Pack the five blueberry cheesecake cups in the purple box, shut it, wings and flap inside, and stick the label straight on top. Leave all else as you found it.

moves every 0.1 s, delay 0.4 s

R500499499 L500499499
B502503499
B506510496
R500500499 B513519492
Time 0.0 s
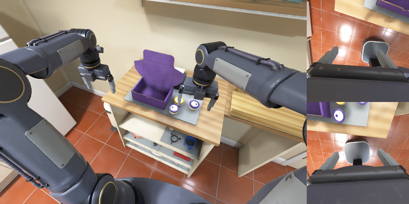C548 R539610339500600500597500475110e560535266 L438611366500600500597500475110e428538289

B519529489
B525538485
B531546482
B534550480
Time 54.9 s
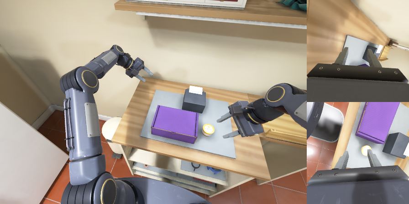C548 R565620318469594518485477596054e580535234 L491633415570571506571429506053e436575336

B500500450
B500500438
B500500432
B500500431
B500500435
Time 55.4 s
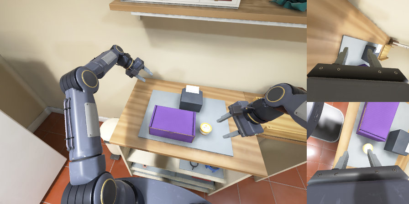C548 R565619318469594518485477596054e580535234 L491633415570571506570429506053e437575336

B500500447
B500500462
B500500478
hold
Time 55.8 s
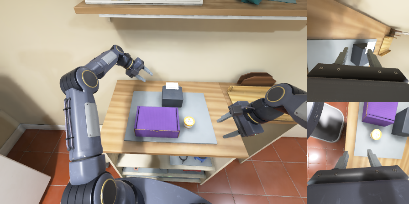C548 R565619318469594518485477596054e580535234 L491633415570571506571429506053e436575336

hold
L500500499 B500500500
L503505499
L506510499
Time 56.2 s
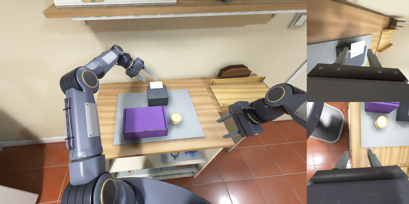C548 R565620318469593518485477596054e580535234 L491633415570571506571430506053e436575336

L512516499
L516518500
L516516500
L512511500
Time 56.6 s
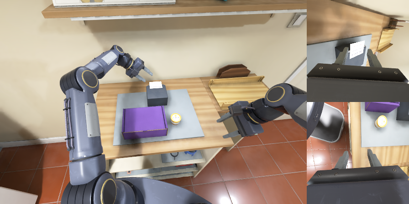C548 R565619318469594518485477596054e580535235 L491634415570571506571429506053e437575336

L506505499
hold
hold
L500499500500500500460
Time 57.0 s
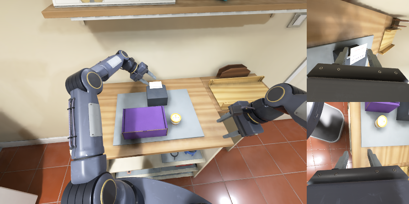C548 R565620318469594518485477596054e580535234 L497641415570571505571429506053e439579338

L500499499500500500460
L500499499500500500460
hold
hold
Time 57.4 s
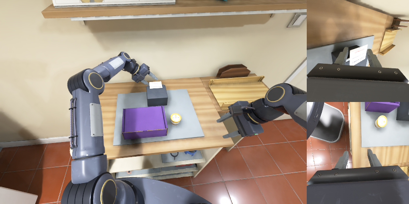C548 R565619318469594518485477596054e580535234 L498642415570571506571429506053e440579338

L501499499501500499461
L505499499501500499500
hold
hold
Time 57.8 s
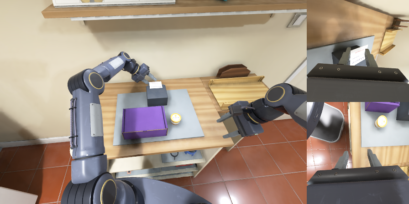C548 R565619318469594518485477596054e580535234 L498643415570571506571430506032e440579339

hold
L501499499
L499497499
L499495499
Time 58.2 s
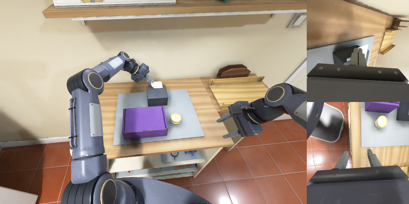C548 R565620318469594518485477596054e580535235 L498642416570571506571429506000e439579338

L499494499
L500494499
L500496499
hold
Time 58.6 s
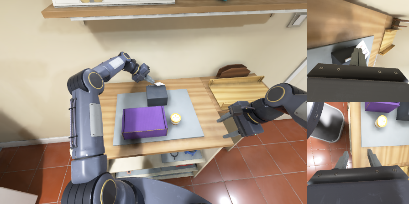C548 R565619318469594518485477596054e580535234 L498642415571571506570429506000e439579338

hold
hold
hold
L499496500
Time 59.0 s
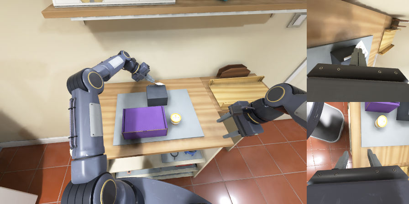C548 R565619318469594518485477596054e580535234 L498641415570571506570429506000e440578338

L499492501
L500486502
L500481503
L499477501502503502500
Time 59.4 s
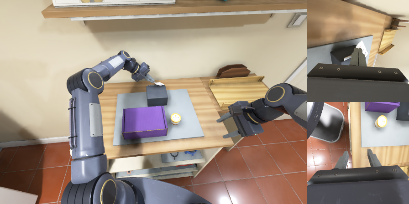C548 R565620318469594518485477596054e580535234 L498640415571571506570429506000e440578338

L498475497505507505500
L498475491509512509500
L497478485512518512500
L497481478515524516500
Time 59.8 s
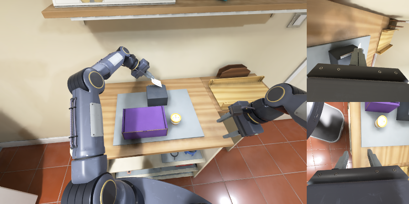C548 R565620318469594518485477596054e580535234 L498635417570571506571429506000e440578338

L496483474517528518500
L496485470517531519500
L495488468516533520500
L494493467513534520500
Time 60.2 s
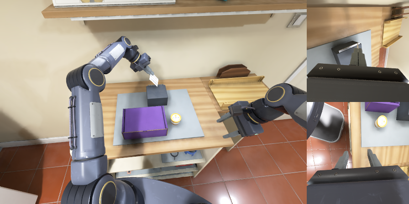C548 R565620318469594518485477596054e580535234 L497625413561579503578441481000e443572335

L494496466511535520500
L494499466508535519500
L495499465505536519500
L495499464502537518500
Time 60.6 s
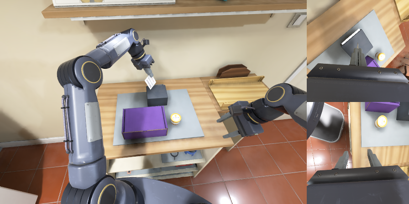C548 R565620318469594518485477596054e580535235 L495620401538592502571472435000e446560327

L494499465501537518500
L494499465499537518500
L494499464496537518500
L494499464493536518500
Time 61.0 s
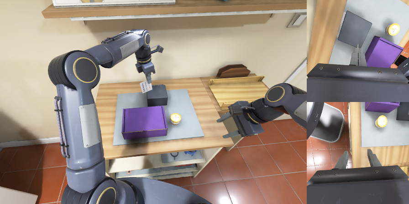C548 R565620318469594518485477596054e580535235 L493620387512599499534495406000e448552320

L494499465491536518500
L494500466489536517500
L494502467486535517500
L495506468484534517500
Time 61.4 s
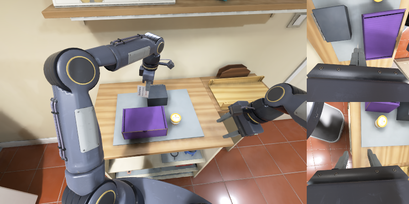C548 R565620318469594518485477596054e580535235 L490620373485599497482495402000e450547314

L495510470482532517500
L495514471480531516500
L495516472478529516500
L495515476479525514500
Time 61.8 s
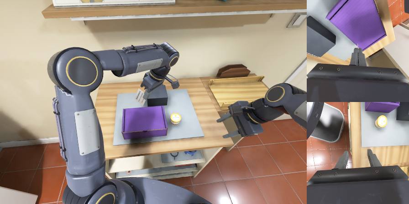C548 R565620318469593518485477596054e580535235 L488620359459591496440470426000e454545312

L496513480482521512500
L497509486487515509500
L498505491491509505500
L499502495495504502500
